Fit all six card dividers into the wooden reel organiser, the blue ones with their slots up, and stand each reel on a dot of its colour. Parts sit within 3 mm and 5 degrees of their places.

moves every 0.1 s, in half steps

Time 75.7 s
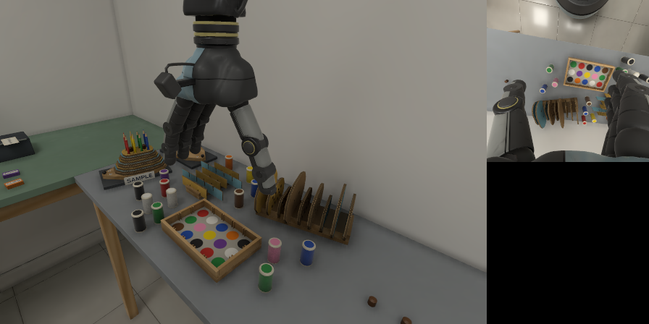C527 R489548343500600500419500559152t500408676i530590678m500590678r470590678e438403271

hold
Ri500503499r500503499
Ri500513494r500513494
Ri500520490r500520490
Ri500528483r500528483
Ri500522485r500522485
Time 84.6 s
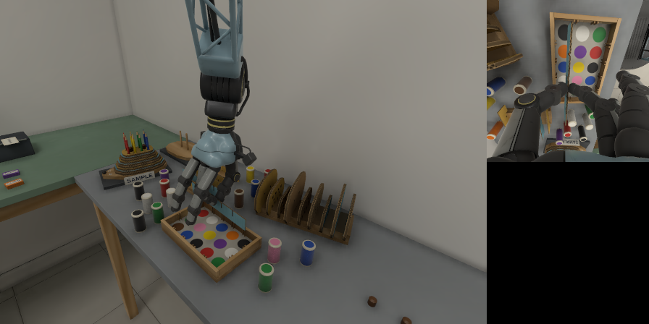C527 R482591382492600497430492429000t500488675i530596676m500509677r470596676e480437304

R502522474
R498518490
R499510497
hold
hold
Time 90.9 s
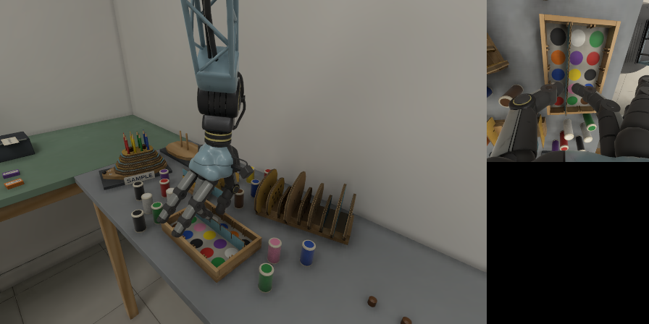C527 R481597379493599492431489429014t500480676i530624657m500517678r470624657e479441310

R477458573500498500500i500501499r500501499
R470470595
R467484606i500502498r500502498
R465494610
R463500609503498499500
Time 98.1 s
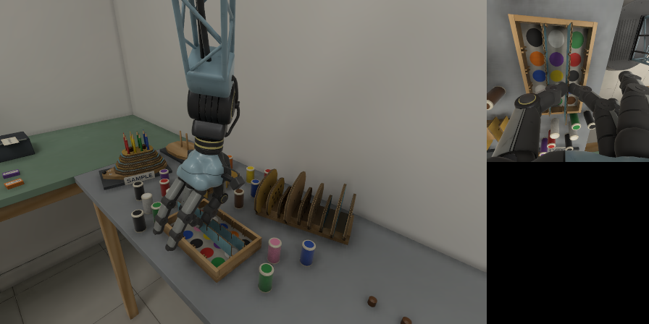C527 R475598369488599494431487429000t500488675i530600675m500509678r470595676e481437303

R496502496
R499502497500498500500
R502504501
R503506504498498499500
R501506503497500496500
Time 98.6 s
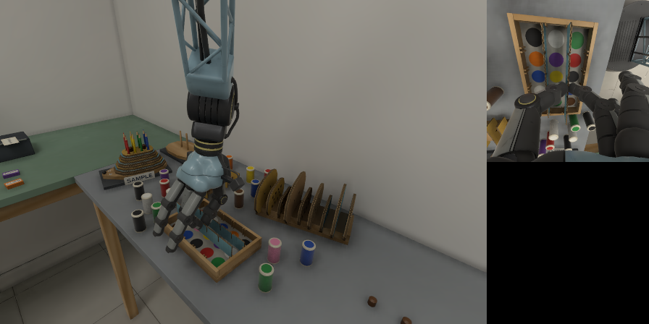C527 R475599369488599494432487428000t500488675i530600675m500509678r470595676e481438304

R501506503497502496500
R504502502498504499500
R504500502498504499500
R503500504498504499500
R499502502
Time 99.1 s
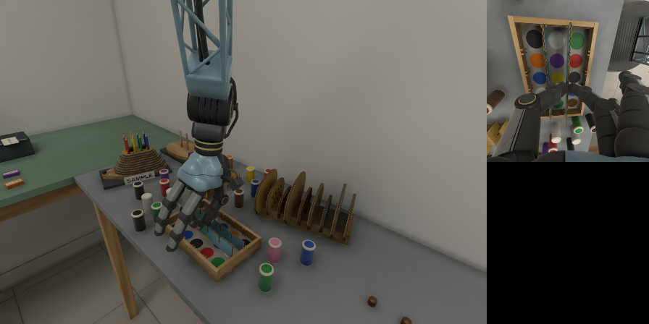C527 R475600370489599492430487430000t500488675i530600675m500509678r470595676e480438306

R498502499500498500500
R497500496501494498500
R497500496499494497500
R498502499498498499500
R499502502498502499500
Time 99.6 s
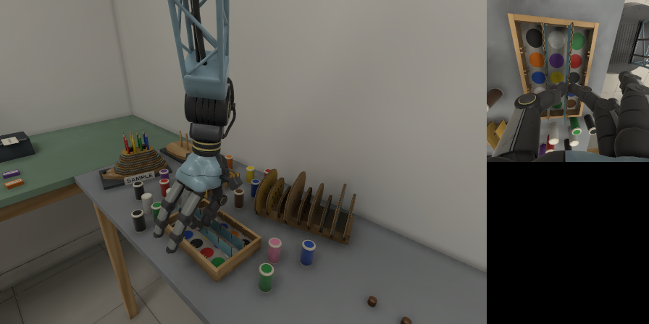C527 R475600369491599491432487428000t500488675i530600675m500509678r470595676e479438307

hold
hold
hold
hold
R500506500
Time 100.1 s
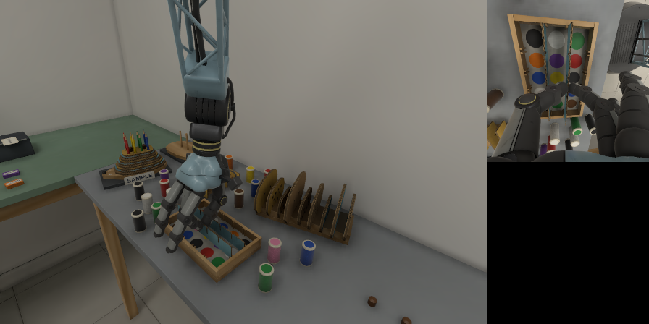C527 R475601369491599491431487429000t500488675i530600675m500509678r470595676e479438307

R499510502499500497500
R499514502
R497514501501500498500
R500514500
R500512500
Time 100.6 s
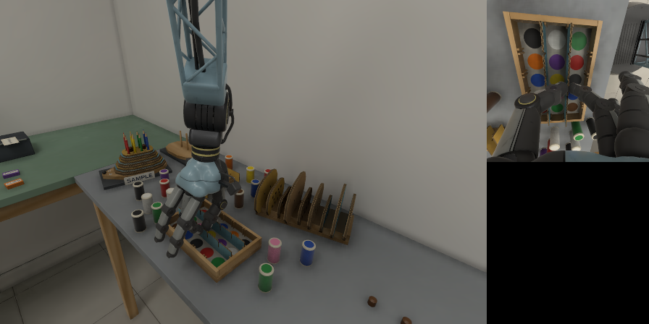C527 R475604369492599491431488429000t500488675i530600675m500509678r470595676e478439310

R499508502
hold
hold
R499500502497500496500
R499500502494500495500
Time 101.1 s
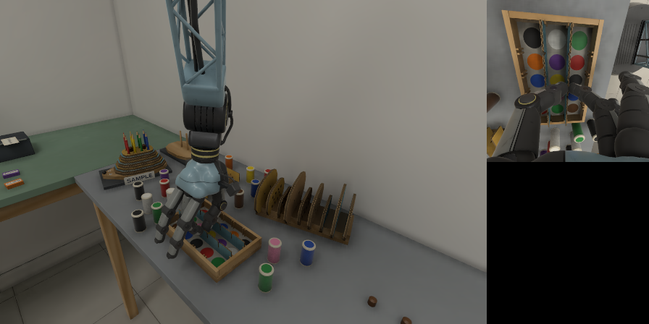C527 R474605370493599490430488429000t500489675i530600675m500509678r470595676e478440311

R499500502496500496500
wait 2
Rt500504498m500493497
Rt500501500m500499500
Rt500499500m500501500
hold
Rt500499500m500500499
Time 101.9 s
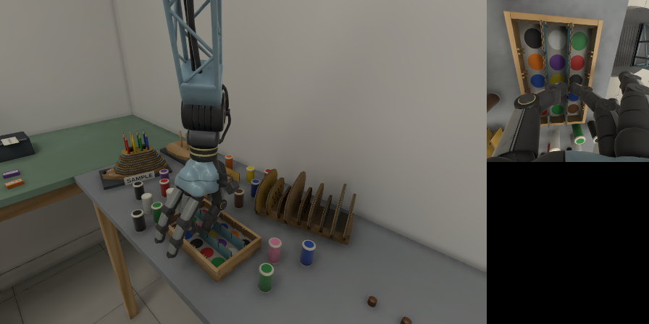C527 R474605370494599489430488429001t500487676i530600675m500511678r470595676e477440313

Rt500498500m500501500
Rt500494500i500502499m500505500r500502499
Rt500493500i500513492m500507500r500515492
Rt500495500i500518488m500505500r500517491
Ri500517488r500516490
Ri500512491r500516489
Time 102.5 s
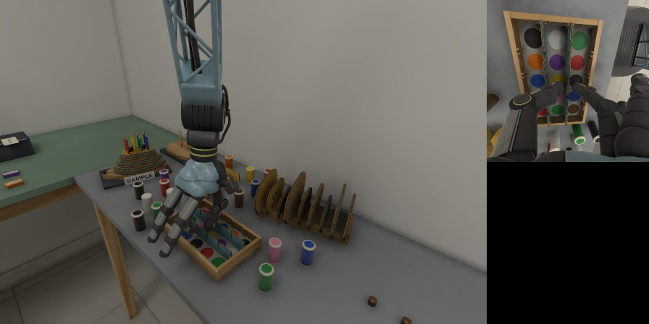C527 R474605370494599489430488429014t500481676i530617663m500518678r470612667e477440313

Ri500508493r500513490
R500490500i500505495
R498472499r500503497
R498458513i500505496r500503497
R500454536i500505496
